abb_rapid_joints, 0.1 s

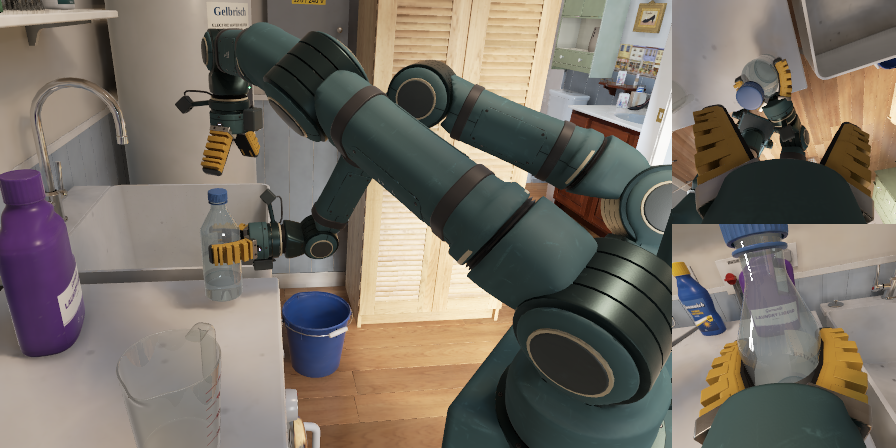R joints -22 71 -22 90 -39 -70 17, 698 86 979, 65 76 -1, 76 -65 -1, 62. L joints -8 61 26 45 -41 87 -135, 698 32 1119, 0 0 -100, 29 -96 0, 87. Torso joints 150. Camera 27 615 1388, 55 -74 -40, -79 -61 3
T_ROB_R: MoveAbsJ [-21.7,70.7,-21.8,89.7,-39.2,-69.6,17.1], vmax, fine, tool0;
T_ROB_R: g_MoveTo 62.3;
T_ROB_L: MoveAbsJ [-7.8,61.1,25.7,44.7,-40.8,86.9,-134.6], vmax, fine, tool0;
T_ROB_L: g_MoveTo 87.0;
Set_torso [149.7];

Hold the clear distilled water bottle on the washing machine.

T_ROB_R: MoveAbsJ [-19.5,69.9,-24.5,89.7,-42.8,-72.0,20.0], vmax, fine, tool0;
T_ROB_R: g_MoveTo 40.2;
T_ROB_L: MoveAbsJ [-7.4,61.5,27.5,44.3,-42.2,87.7,-147.0], vmax, fine, tool0;
Set_torso [148.2];
